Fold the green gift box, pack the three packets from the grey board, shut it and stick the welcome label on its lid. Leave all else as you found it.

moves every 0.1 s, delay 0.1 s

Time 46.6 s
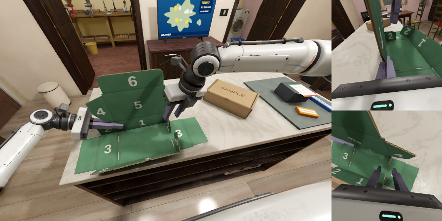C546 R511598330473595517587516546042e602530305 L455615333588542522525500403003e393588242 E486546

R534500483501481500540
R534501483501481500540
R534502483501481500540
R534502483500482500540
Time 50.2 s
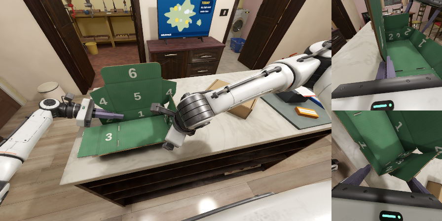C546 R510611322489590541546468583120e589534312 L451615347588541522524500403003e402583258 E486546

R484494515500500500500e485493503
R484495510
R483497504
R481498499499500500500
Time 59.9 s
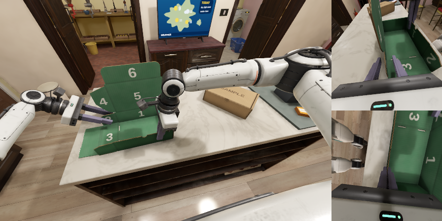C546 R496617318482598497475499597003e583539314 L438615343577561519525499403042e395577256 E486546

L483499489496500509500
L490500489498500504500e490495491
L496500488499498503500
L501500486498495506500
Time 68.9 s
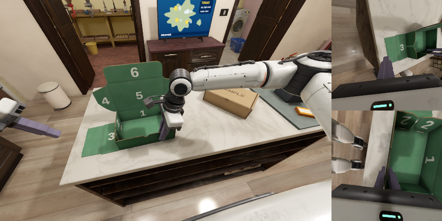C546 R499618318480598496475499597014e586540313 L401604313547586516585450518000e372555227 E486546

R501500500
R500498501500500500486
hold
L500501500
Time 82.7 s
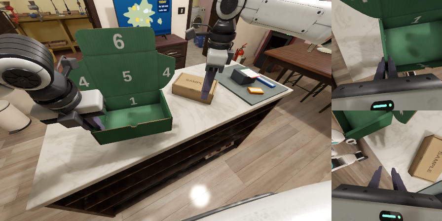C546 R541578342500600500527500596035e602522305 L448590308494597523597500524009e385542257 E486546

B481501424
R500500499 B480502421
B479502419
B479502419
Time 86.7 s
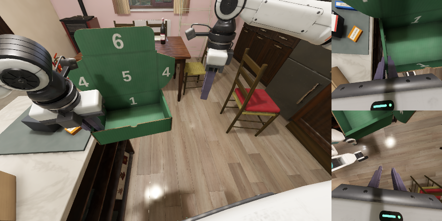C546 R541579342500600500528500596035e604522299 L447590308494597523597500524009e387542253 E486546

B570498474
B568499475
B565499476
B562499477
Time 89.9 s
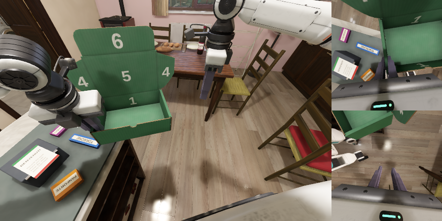C546 R541579342500600500527500596035e606522300 L447590308494597523597500524009e387542262 E486546

B500500580
B499499582
R499500500 B499499583
L501499499 B499500584
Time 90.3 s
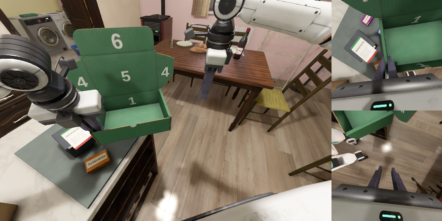C546 R541579342500600500527500596035e606522299 L447590308494597523597500525009e387542262 E486546

B499500585
B499500585
B499500585
B499500584
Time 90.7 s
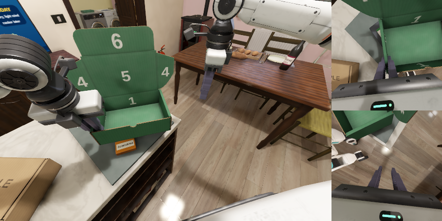C546 R540579342500600500527500596035e606522300 L447590308494597523597500525009e387542262 E486546

B499500583
B499500581
B499500579
B499500577
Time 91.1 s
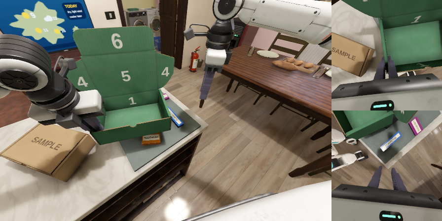C546 R540579342500600500527500596035e606522300 L447590308494597523597500525009e387542262 E486546

B499500575
B499500571
B500500568
R501500500 B500500564
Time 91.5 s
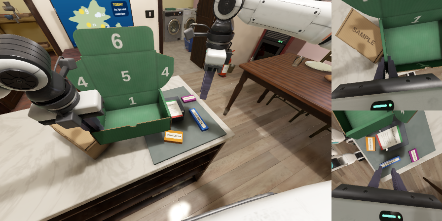C546 R540579342500600500527500596035e606522300 L447590308494597523597500525009e387542262 E486546

B499500560
B499500555
B499500550
L501500501 B500500545
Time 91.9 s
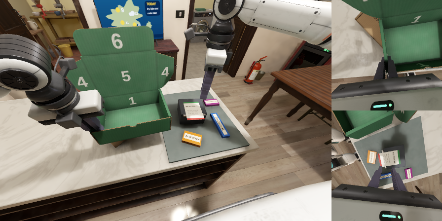C546 R541578342500600500527500596035e605522301 L447590308494597523597500525009e387542261 E486546

R501500500 B500500540
B500500534
B499500529
B499500523
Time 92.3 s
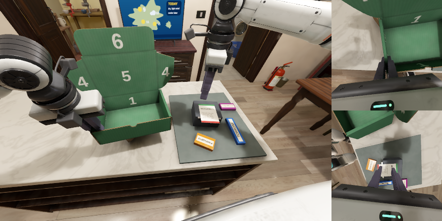C546 R541579342500600500527500596035e605522301 L447590308494597523597500525009e387542260 E486546

B500500517
R501500500500501501500 L501499501500501500500 B500500511
hold
R501500500500500500500
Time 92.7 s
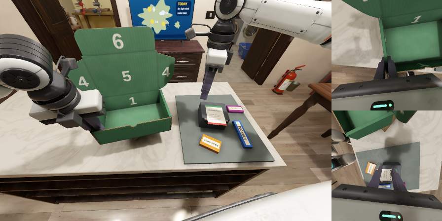C546 R541578342500600500528500596035e604522302 L447590308494597523597500524009e386542259 E486546

hold
R500500500 L500500500
hold
hold
R509500497500505500500
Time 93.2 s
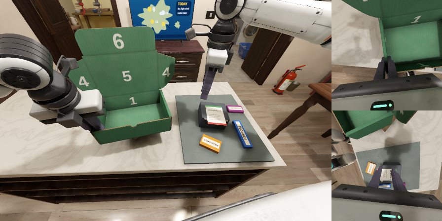C546 R541578342500600500527500596035e604522302 L447590308494597523597501524009e386542259 E486546

R519501494500510500500
R528501491501514501500
R533501489501517501500
R535501488500519500500
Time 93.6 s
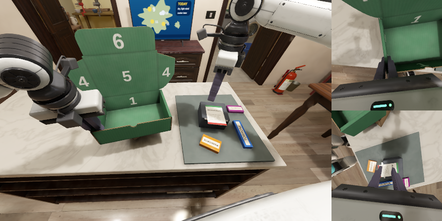C546 R550579339499600501543500590035e610524298 L447590308494597523597500524009e386542259 E486546

R536502488500519500500
R536502489500518500500
R536501488500518500500
R535501488500519500500
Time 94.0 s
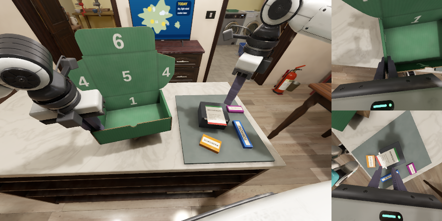C546 R566579334499600502566499575035e622528288 L447590308494597523597500524009e386542259 E486546

R535502489500519500517
R534503489500518500500
R532504489501518500500
R528508491501518500500
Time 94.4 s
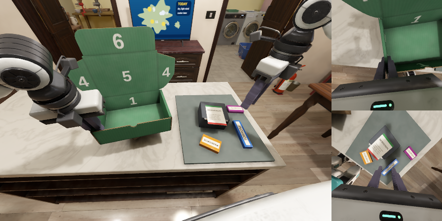C546 R581580329499600503585500553047e631533276 L447590308494597523597500524009e386542259 E486546

R523513493500518500500
R517519494500518500500
R512525496500518500500
R507530498500518500500
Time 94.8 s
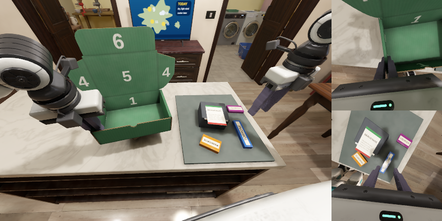C546 R590587326499600504596499528052e636538267 L447590308494597523597500524009e386542259 E486546

R503533500501518501500
R500534500501517501500
R500533500501515500500
R500530500500508500500
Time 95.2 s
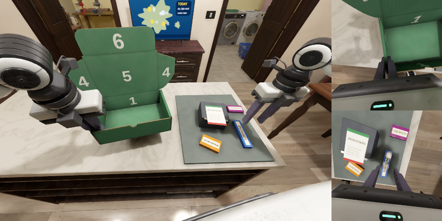C546 R591602326500600505600500502052e637540263 L447590308494597523597500524009e386542259 E486546

R500525500500502500500
R500515500
hold
hold
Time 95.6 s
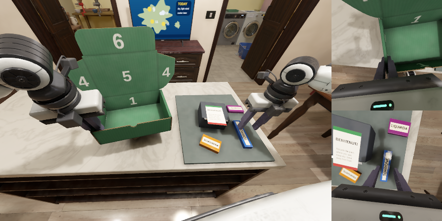C546 R591611326500600505600500497052e637541263 L447590308494597523597500524009e386542259 E486546

hold
hold
R500511500
R500523500500500500497
R500527500
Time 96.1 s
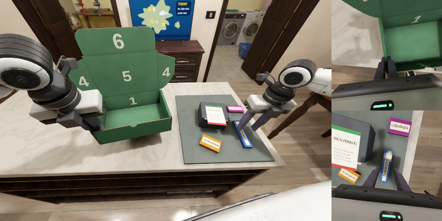C546 R591614326500600505600500497052e637541263 L447590308494597523597500524009e386542259 E486546

R500525500
R500515500
R500505500500500500497
hold
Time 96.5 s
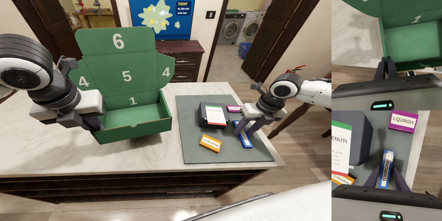C546 R591622326500600505600500497046e637542264 L447590308494597523597500524009e386542259 E486546

R500500500500500500497
hold
R501500500500500500497
hold
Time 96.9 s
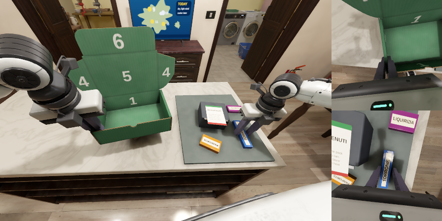C546 R591622326500600505600500497040e637542264 L447590308494597523597500524009e386542259 E486546

R500500500500500500497
hold
R500500500500500500497
hold
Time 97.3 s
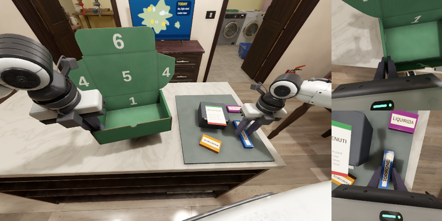C546 R591622326500600505600500497034e637542264 L447590308494597523597500524009e386542259 E486546

R500500500500500500497
hold
R500499500500500500497
R500498500
R500495500501500500497
R500490500
R500485500
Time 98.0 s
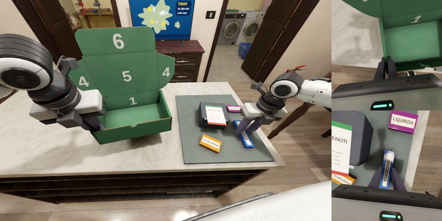C546 R591621326500600505600500497034e637542264 L447590308494597523597500524009e386542259 E486546

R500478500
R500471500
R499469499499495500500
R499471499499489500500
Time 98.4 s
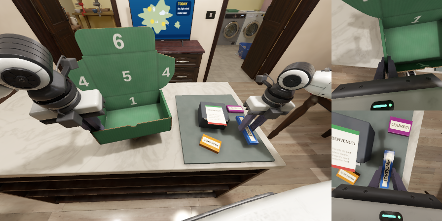C546 R591612326500600506600500497034e637541263 L447590308494597523597501524009e386542259 E486546

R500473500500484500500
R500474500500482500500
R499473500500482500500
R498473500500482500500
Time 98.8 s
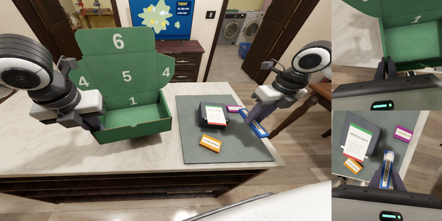C546 R591600326499600505598500519034e637541263 L447590308494597523597500524009e386542259 E486546

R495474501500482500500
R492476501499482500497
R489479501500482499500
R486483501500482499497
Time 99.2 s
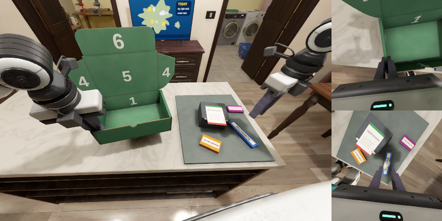C546 R589588326497600505589500545031e636539266 L447590308494597523597501524009e386542259 E486546

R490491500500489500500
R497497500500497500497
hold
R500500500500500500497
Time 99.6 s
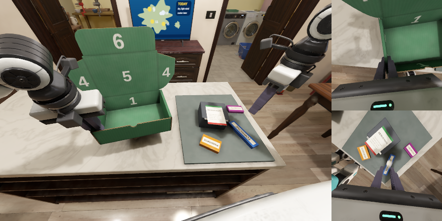C546 R585584326497600504580500559025e635538269 L447590308494597523597500524009e386542259 E486546

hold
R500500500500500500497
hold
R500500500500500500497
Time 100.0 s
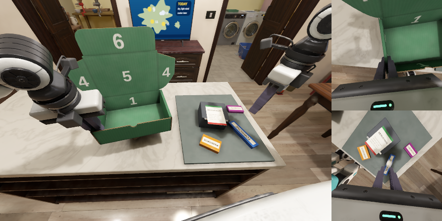C546 R585584326497600504580500560019e635538269 L447590308494597523597500524009e386542259 E486546

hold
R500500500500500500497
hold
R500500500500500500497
